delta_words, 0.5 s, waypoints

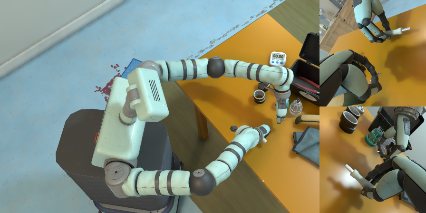R 183 1703 744, 2 100 3, 80 -3 60, 11, tips 13 24 105, 21 47 105, 5 49 105. L 262 1700 824, 1 100 1, -4 -1 100, 0, tips 15 -32 90, 17 -43 92, 5 -38 53. Camera 2479, -13 87 47, 99 14 0

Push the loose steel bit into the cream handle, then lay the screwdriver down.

R left 8 up 27 away 9 tipaway 8 cw 15 tipleft 9 close 11t502515496i498493498m499492497 L left 19 up 49 away 6 tipaway 1 ccw 6 tipright 6t501493497i500508495m500500499
